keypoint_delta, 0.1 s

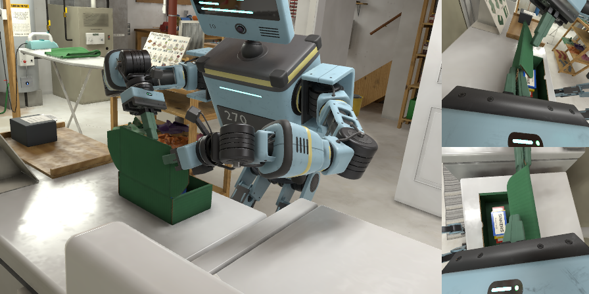R -150 331 1006, 32 78 -54, -61 -26 -74, 0. L -94 349 904, -69 41 59, 64 -2 77, 3. Base. Camera 517, 2 33 94, 100 -7 0

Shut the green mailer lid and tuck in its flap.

R505482503502503506496501499 L501500500496500494502500501 B500500500
